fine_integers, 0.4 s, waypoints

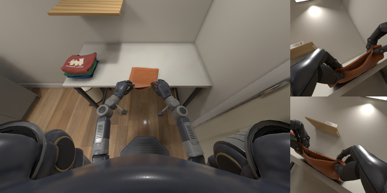R 478 -57 57, 67 48 -56, 56 17 81, 0, tips 20 50 118, 23 67 125, 2 46 125, -13 56 122, -28 83 109. L 484 86 60, 67 -48 -57, -56 17 -81, 1, tips 16 -36 126, 23 -51 126, 4 -51 127, -12 -45 120, -28 -49 109. Base. Head 0 60. Camera 98 0 584, 50 0 -87, 0 -100 0
47809,-5660,5712,13521,21133,12325,0,2045,5042,11838,2277,6716,12494,242,4635,12501,-1304,5597,12156,-2785,8292,10932,48403,8626,5953,-13520,21174,-12323,62,1603,-3565,12581,2329,-5121,12599,432,-5132,12697,-1239,-4455,11982,-2786,-4916,10871,0,0,0,-15,10456

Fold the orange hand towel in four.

47809,-6160,8712,13978,21371,11841,0,1796,5868,11414,2186,5664,12199,440,3885,12058,-1294,5538,12135,-2769,8299,10928,48403,8126,8953,-13992,21388,-11843,0,1831,-6984,11093,1866,-3243,11830,487,-4035,12131,-1229,-4419,11963,-2782,-4921,10871,-33,0,0,-28,10436
